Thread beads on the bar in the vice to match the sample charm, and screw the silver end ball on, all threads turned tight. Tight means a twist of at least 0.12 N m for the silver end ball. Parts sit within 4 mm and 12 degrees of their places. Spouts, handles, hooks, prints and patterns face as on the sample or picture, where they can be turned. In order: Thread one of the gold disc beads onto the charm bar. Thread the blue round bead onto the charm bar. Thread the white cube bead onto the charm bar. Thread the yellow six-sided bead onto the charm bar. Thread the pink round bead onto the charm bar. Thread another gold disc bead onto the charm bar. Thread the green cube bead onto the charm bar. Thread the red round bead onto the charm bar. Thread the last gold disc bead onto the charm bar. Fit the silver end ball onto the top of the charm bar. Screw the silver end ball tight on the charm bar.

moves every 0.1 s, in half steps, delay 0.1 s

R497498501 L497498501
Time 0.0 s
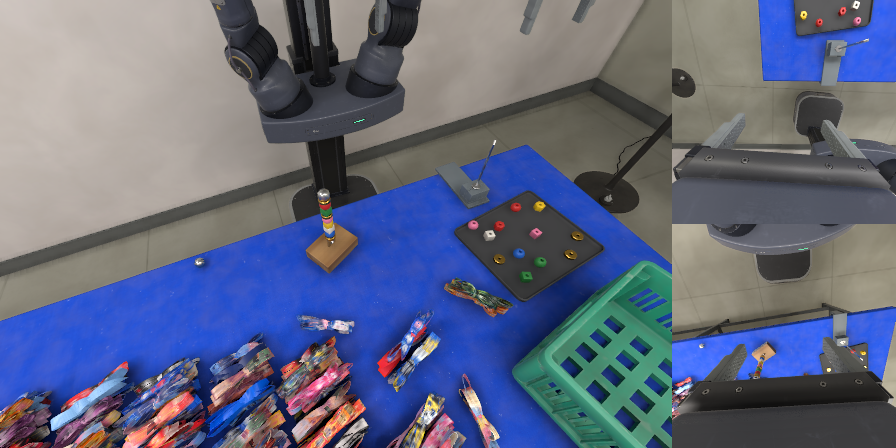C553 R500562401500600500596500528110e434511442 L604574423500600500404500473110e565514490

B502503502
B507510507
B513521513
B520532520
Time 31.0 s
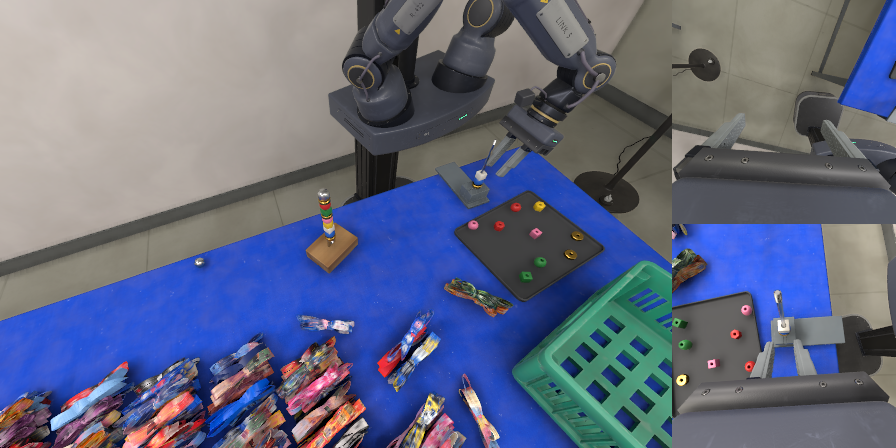C553 R583631380453587482463500593027e551528403 L686574445500600500414500449110e631514501

R578500463498488499500
R574502446500486500500
R566514441500484500500
R557526446500484500500
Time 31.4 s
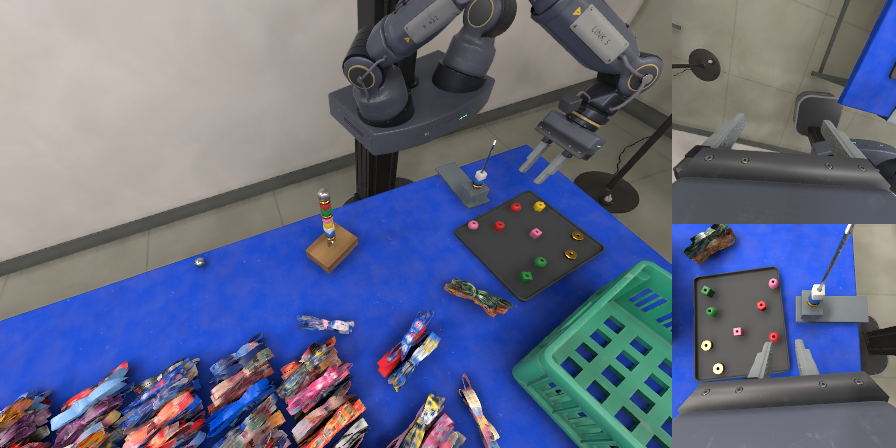C553 R600631371455586478455500589031e562537402 L686574445500600500414500449110e631514501

R536538465501486498500
R516544483499490497500
R502534494498494499500
R498518499
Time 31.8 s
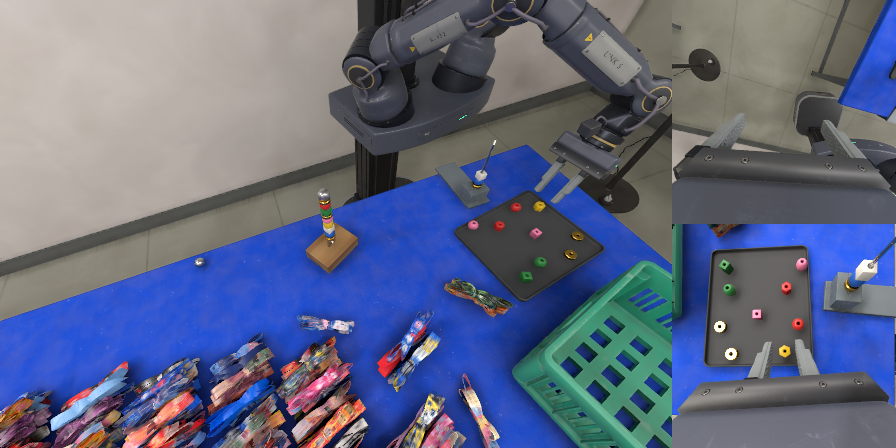C553 R608640365457586474447500585031e569546399 L686574445500600500414500449110e631514501

R497508501501498498500
hold
hold
hold
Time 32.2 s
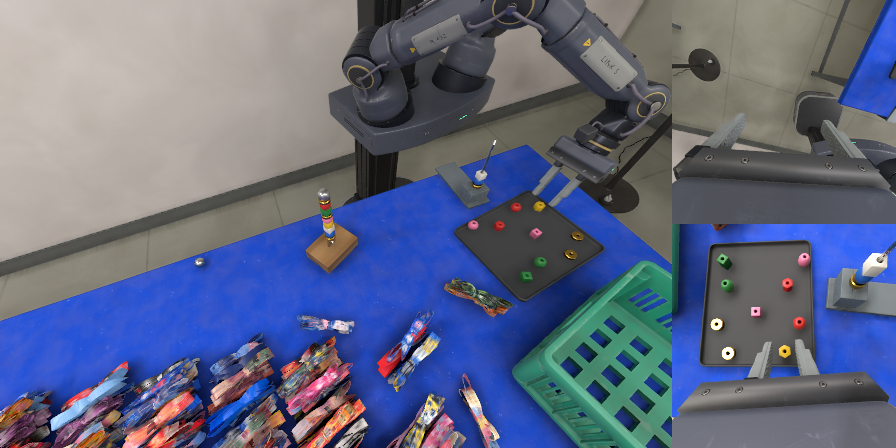C553 R608641365458587474446500584031e569547399 L686574445500600500414500449110e631514501

R497506501
R497516501
R496526498
R496528498
R497522501
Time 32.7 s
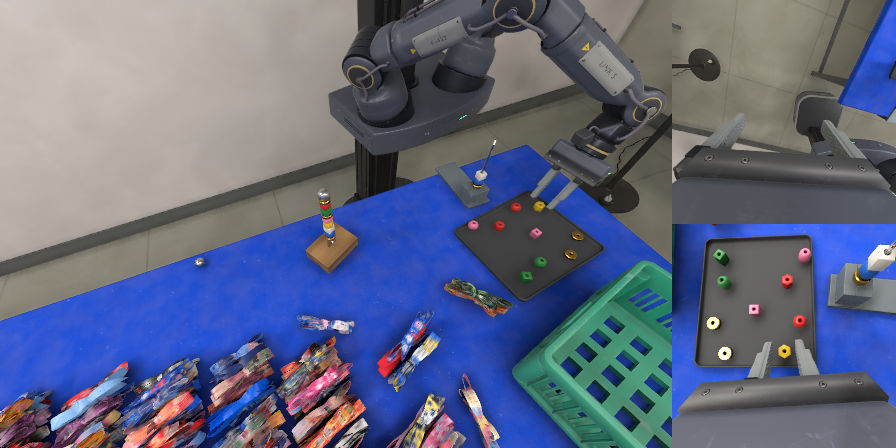C553 R608645365458587474446500584031e570549398 L686574445500600500414500449110e631514501

R499512502
R497504501
hold
hold
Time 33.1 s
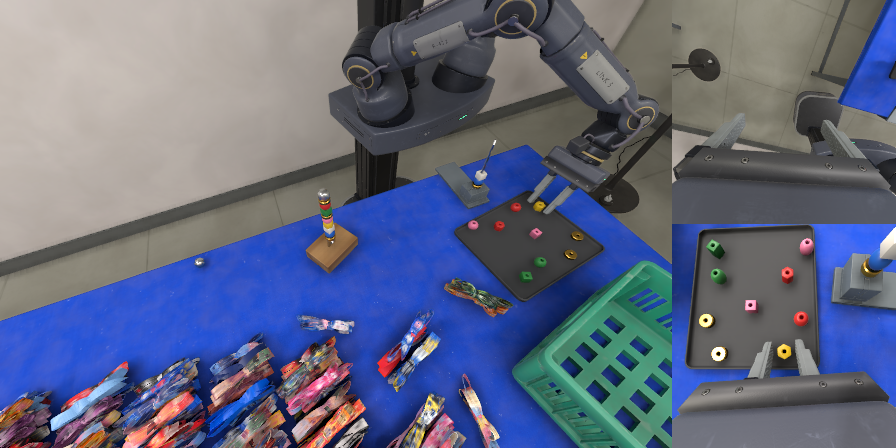C553 R608648365458587474446500584031e571551398 L686574445500600500414500449110e631514501

R497498501498500499482
hold
R497498501500500500500
hold
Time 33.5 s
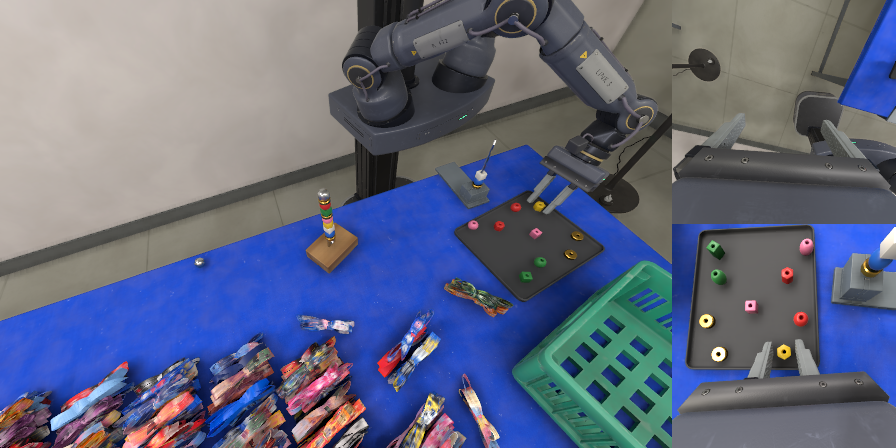C553 R607648365458587473446500584031e571551398 L686574445500600500414500449110e631514501

hold
hold
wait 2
R497492501
R497480501500502500500
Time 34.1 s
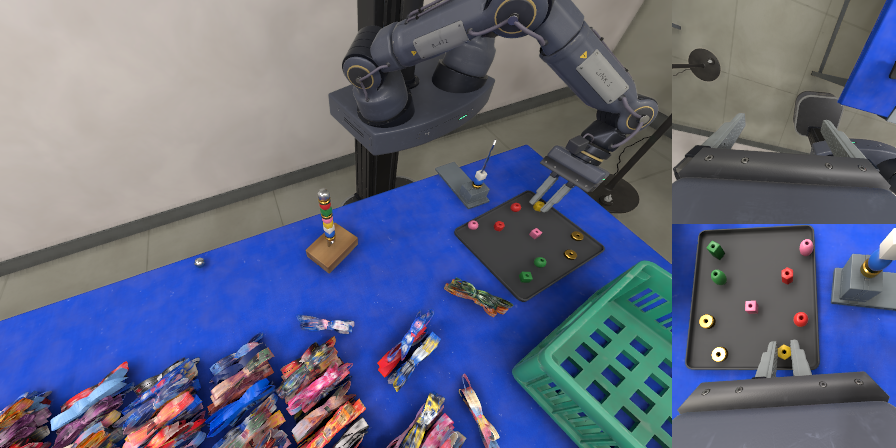C553 R607648365458587473446500584018e571551398 L686574445500600500414500449110e631514501

R499456502500508500500
R497434501500516500500
R488420504500526500500
R477418508500534500500
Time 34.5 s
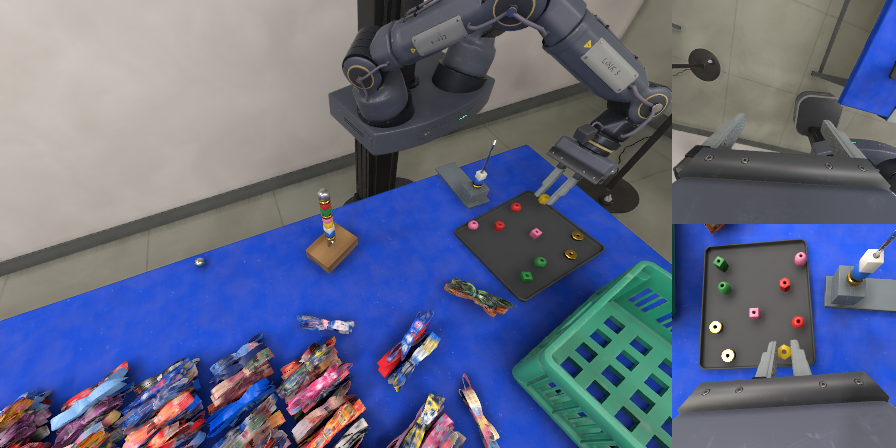C553 R607640365456587476452500588018e569547399 L686574445500600500414500449110e631514501

R467416512500536500500
R459416515500536500500
R451416519500536500500
R446420521500534500500
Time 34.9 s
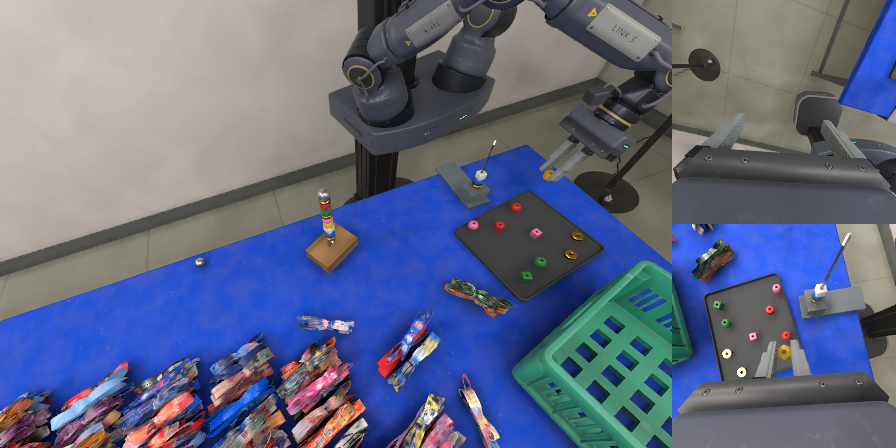C553 R601621367452587488476500597018e562539400 L686574445500600500414500449110e631514501

R439424522501534503500
R432434524501534503500
R424454527500530500500
R421472528500524500500
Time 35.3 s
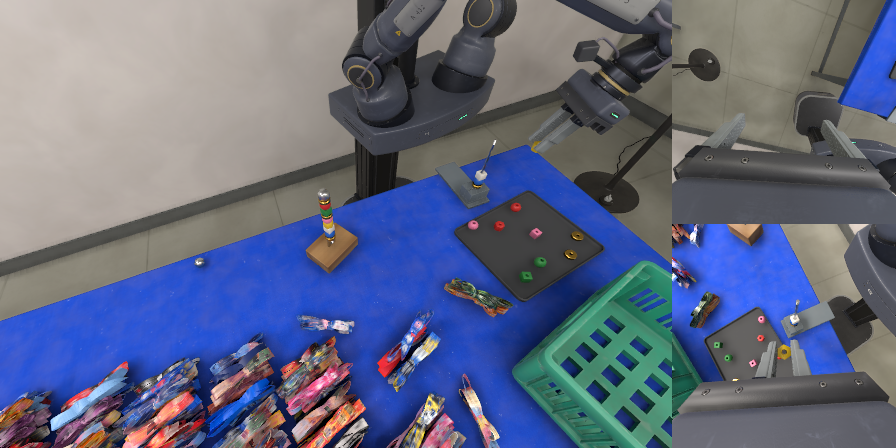C553 R589605372450587501502500600018e551528402 L686574445500600500414500449110e631514501

R431488525502516501500
R444500520502512501500
R462504512
R480502507500502500500
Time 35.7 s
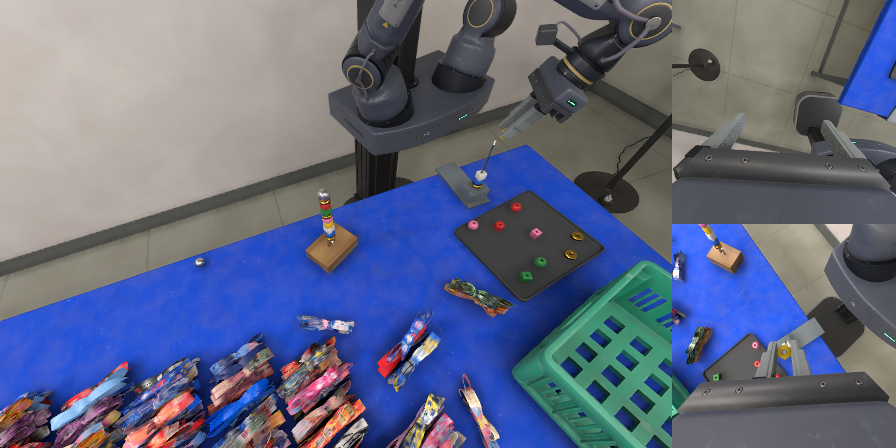C553 R574602377451587508516500599018e538521404 L686574445500600500414500449110e631514501

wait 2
R497498501
hold
R497500501
R497504501
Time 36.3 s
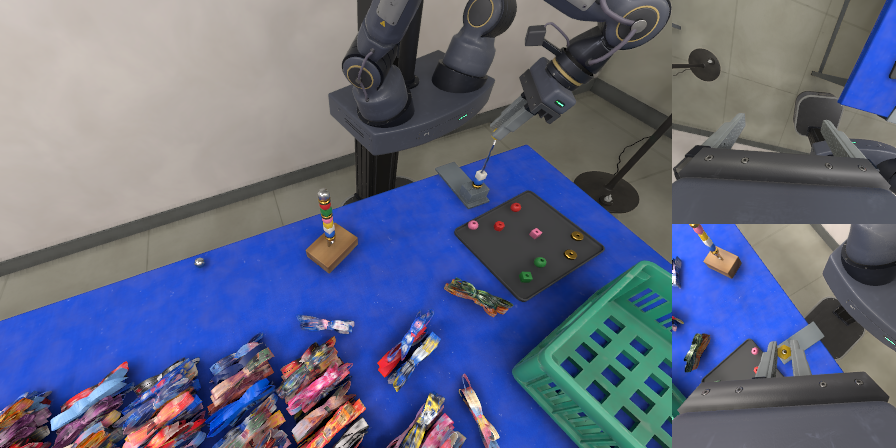C553 R572603378451586509517500599018e536520405 L686574445500600500414500449110e631514501

R498508499
R498512499
R497518501
R497534501
